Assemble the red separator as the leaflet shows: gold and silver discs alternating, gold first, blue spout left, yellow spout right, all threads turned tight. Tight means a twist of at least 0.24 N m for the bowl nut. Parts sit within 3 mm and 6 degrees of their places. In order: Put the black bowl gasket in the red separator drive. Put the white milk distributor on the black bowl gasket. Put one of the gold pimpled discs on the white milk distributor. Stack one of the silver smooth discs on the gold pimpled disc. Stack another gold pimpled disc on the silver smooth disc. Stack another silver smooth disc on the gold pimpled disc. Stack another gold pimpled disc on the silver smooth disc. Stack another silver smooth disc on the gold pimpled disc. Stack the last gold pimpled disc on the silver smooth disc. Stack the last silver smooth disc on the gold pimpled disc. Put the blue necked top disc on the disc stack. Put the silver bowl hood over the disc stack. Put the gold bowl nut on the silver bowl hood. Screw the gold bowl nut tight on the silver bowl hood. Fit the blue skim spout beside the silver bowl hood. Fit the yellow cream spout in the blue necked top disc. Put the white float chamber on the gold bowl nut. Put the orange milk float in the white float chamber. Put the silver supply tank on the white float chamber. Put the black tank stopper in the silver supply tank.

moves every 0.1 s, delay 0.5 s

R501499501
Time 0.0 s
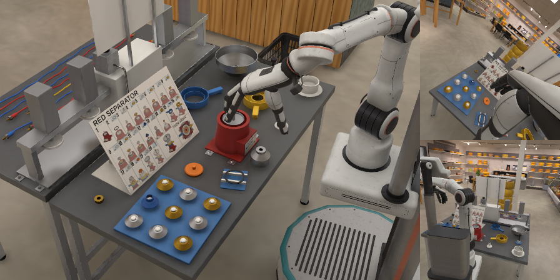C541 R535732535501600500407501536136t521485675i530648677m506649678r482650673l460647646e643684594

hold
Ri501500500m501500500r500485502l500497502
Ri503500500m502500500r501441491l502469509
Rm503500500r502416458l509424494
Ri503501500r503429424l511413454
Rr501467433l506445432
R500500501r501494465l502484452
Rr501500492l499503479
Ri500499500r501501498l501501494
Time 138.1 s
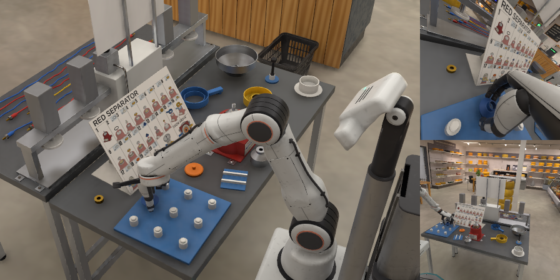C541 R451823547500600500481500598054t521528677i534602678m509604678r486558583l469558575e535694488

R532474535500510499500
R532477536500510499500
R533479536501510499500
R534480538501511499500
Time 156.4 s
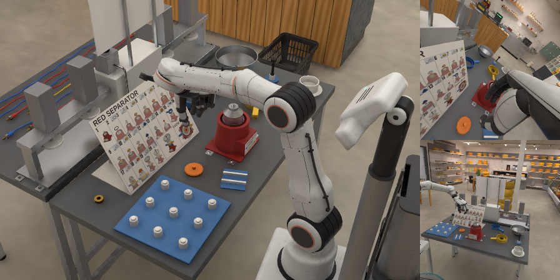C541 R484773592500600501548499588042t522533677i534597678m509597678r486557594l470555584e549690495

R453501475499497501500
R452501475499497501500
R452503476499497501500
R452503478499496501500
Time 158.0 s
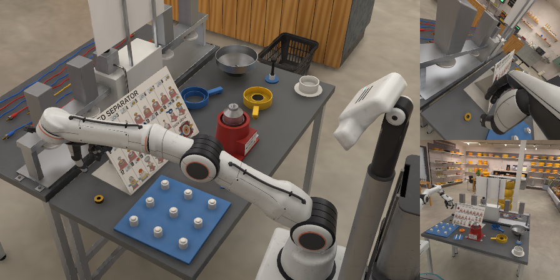C541 R404789552501600500534500594040t521536677i534597678m509597678r486557594l470555585e496732493

R502517501
hold
hold
hold
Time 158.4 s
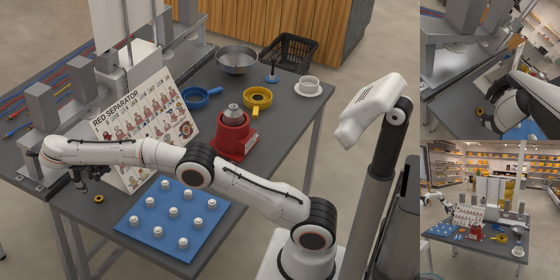C541 R401812551501600500533500594040t522536677i534597678m509597678r486557594l470555585e494736493

hold
hold
hold
hold
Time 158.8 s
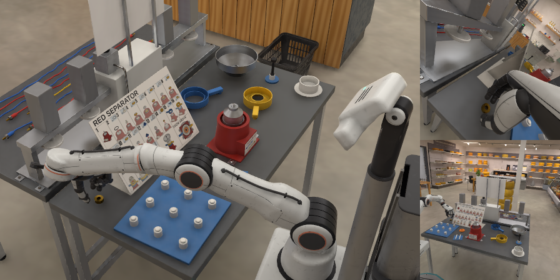C541 R401821551500600500533500594040t522536677i534597678m509597678r486557594l470555585e493738494

hold
R502499501
hold
R501499501
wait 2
R507506505
R512513508
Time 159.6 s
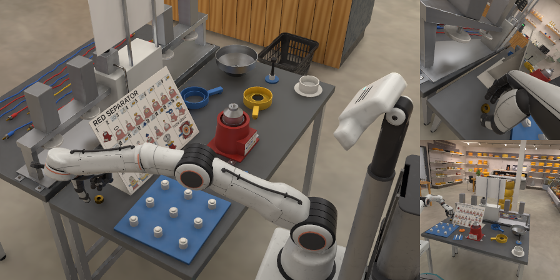C541 R401821552500600500533500594040t522536677i534597678m509597678r486557594l470555585e493738494

R511518508500500500500
R506516504
R503510501
hold
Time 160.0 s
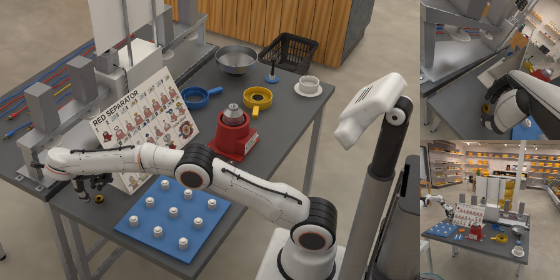C541 R401821552500600500533500594040t522536677i534597678m509597678r486557594l470555585e493738494

R501498500
hold
hold
R501501500
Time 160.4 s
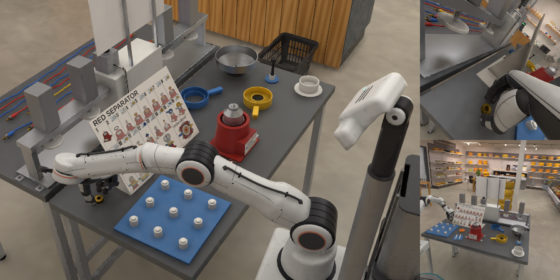C541 R405829554500600500533500594040t522536677i534597678m509597678r486557594l470555585e494737495

R501503500
R501503500
R501503500
R501499500
Rt500499500
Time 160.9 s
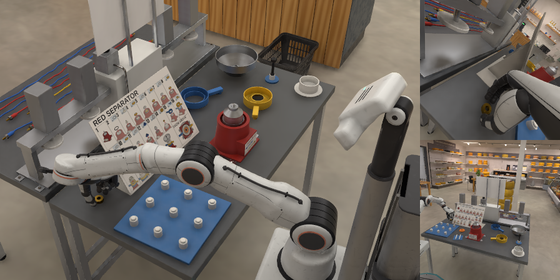C541 R405829554500600500533500594040t522536677i534597678m509597678r486557594l470555585e494737495

hold
hold
hold
hold
Rt500502500i500497500m500497500
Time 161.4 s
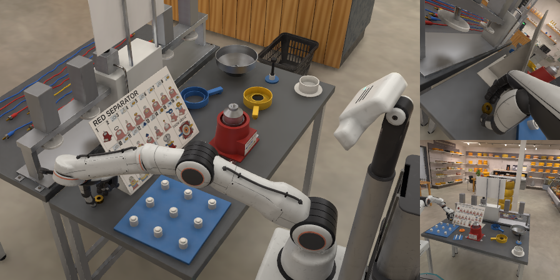C541 R405830554500600500533500594040t521536676i534597678m509597678r486557594l470555585e494737495

Rt500504500i500495500m500494500
Ri500495500
Rt500504500i500495500m500494500
Rt500504500i500495500m500494500
Ri500495500m500494500
Rt500499500i500495500m500499499
Ri500495500m500500499
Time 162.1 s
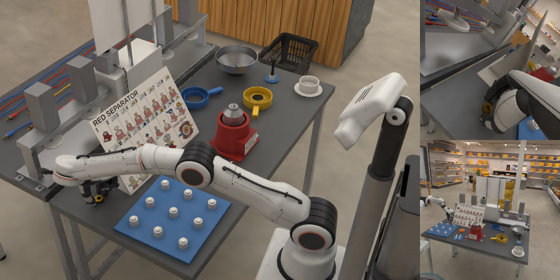C541 R405830554500600500533500594034t521538676i534594678m509593678r486557594l470555585e494737495

Ri500495500
Rt500502500i500499500m500499500
Rt500507499i500499499m500497499r500500498l501501498
Rt501508499r500500496l501501496
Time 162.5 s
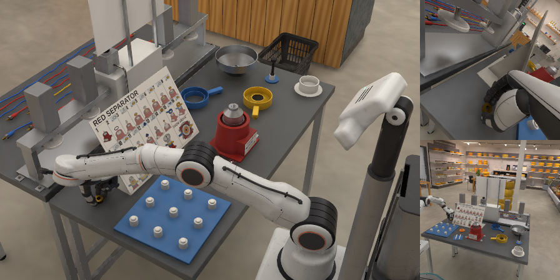C541 R405830554500600500533500594026t522541677i534588678m509588679r486557594l470555585e494737495

Rt500506499r500500496
Ri499497499r500500496l501500496
Rt500506499m500496499r500500496l500501496
Rr500500496
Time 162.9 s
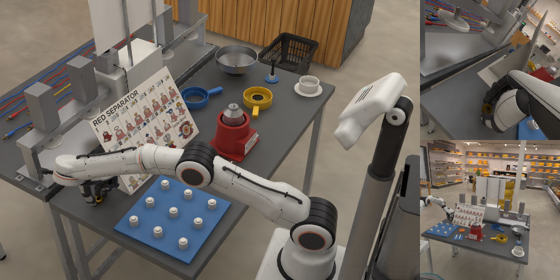C541 R405830554500600500533500594026t521539677i534585678m509588678r486557594l470555585e494737495

Rt501507498r500501496l500501497
R501498501r500501496l500501497
R500490500
R498481499r499501497l500501497
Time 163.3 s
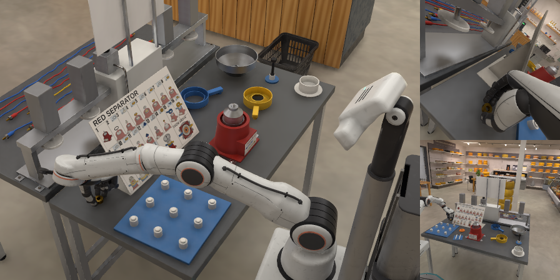C541 R405830554500600500533500594024t521541677i534585678m509588678r486557589l470556580e494737495

R493476498r499501497
R491476498t500506499r499502498l500501498
R494472499t500507498i499496499r500502498
R499466500t500506499i500497499
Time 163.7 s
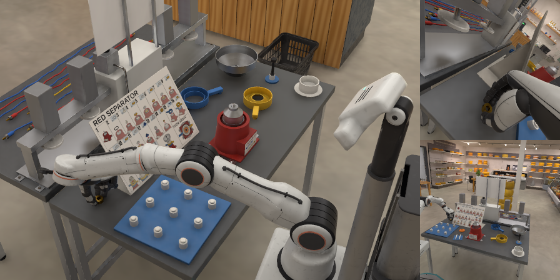C541 R405830555500600500533500594024t522541676i534585678m509588678r486558584l470558576e494737495

R501456500t500508498r500502499
R501450500i499496499m500495498
R503448502500499500500t501510498
R507448503500497500500
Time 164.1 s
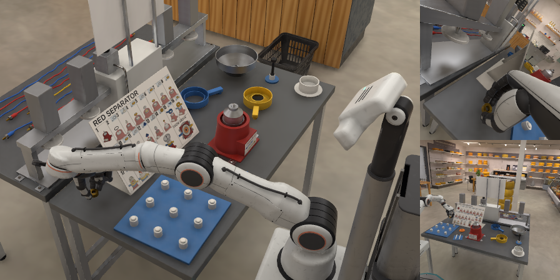C541 R401820554500600500533500594024t522541676i534585678m509588678r486559581l469559573e494738495

R510447506500495500500
R513449507499494499500m499495498l500500499
R517452510499491499500
R521454513500489500500
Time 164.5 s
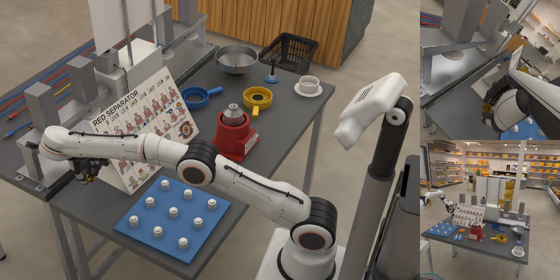C541 R401800554500600500532500595023t521541676i534585678m509588678r486561580l469559573e495735494

R527460516500486500500
R531467519500483500500
R536476523500480500500
R541484525500477500500
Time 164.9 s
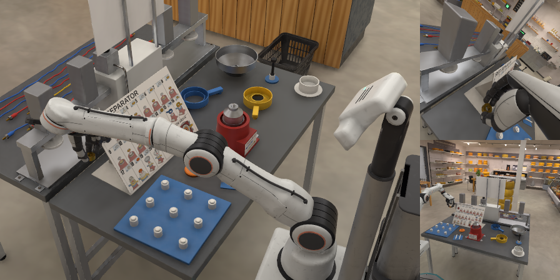C541 R405778556500600500524500597023t522542676i533585678m509588678r486561580l469559572e500726495

R545491527500476500500
R546495527500476501500
R545500526499476501500
R543502525499477501500
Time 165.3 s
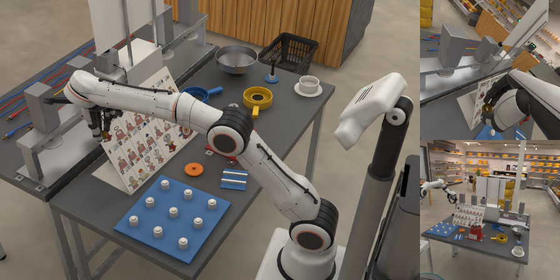C541 R417762564501600500501500600023t522542676i533585678m508588678r486561580l468559572e515708495

R539503523500479501500
R535503520500481501500
R531503518500484500500
R528503517500485500500
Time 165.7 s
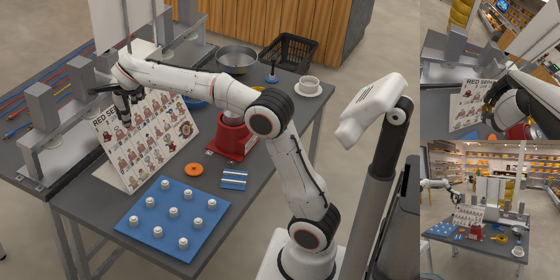C541 R436759575501600500464500593023t522542676i533585678m508588678r486561580l468559572e538694494

R527504516499485500500t500509498r500500499
R527504515499486500500
R527504515499486501500
R527504515499486501500
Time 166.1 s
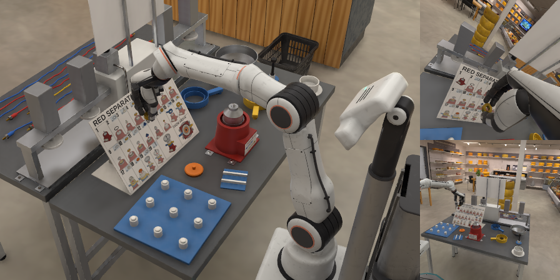C541 R452761585500600500437500578023t522542676i533585678m508588678r486561580l468559572e552689494

R528504516500485500500
R529505516500484500500
R531506517499483500500
R532506519499483500500
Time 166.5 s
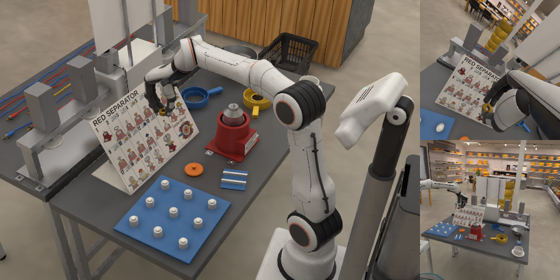C541 R464763592500600500421500562023t522542676i533585678m508588678r486561579l468559572e556688496

R535507520499482500500
R537507521499480499500
R539508523499478499500
R541509524498477499500
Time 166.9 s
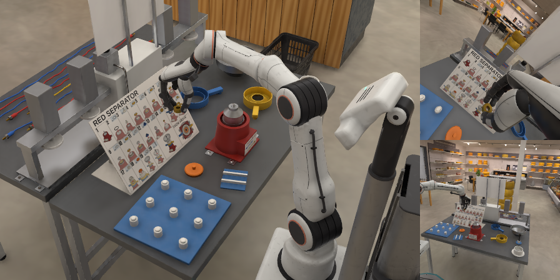C541 R476765600500600501409499542023t521542676i533585678m508588678r486561579l468559572e558689500

R543511525498477499500
R543511525498477499500
R543512524499477499500
R541513524499478499500
